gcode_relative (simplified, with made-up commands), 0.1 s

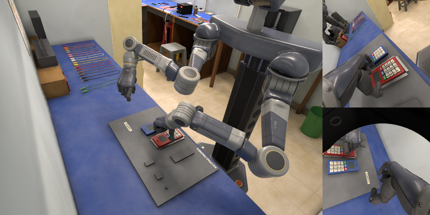R 506 -205 143, 0 0 -100, 64 77 0, 28, tips 16 17 107, 16 77 107, 7 43 74, -10 40 66, -22 39 59. L 440 2 47, -1 0 -100, 0 100 0, 34, tips 14 -14 109, 15 -82 111, 6 -44 74, -10 -40 66, -21 -39 59. Base. Camera 805 496 673, -44 -66 -61, -85 53 4

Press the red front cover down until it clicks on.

T1 G91 G1 X0.0 Y0.0 Z0.0 A0.0 B0.0 C0.0 S28.4
T2 G91 G1 X-3.0 Y13.5 Z7.2 A0.0 B0.0 C4.6 S28.9
T2 M100 (thumb) 0.2 1.2 -0.3
T2 M100 (index) -0.2 -1.5 0.6
T2 M100 (middle) 0.0 0.0 1.8
T2 M100 (little) 0.9 0.0 1.0
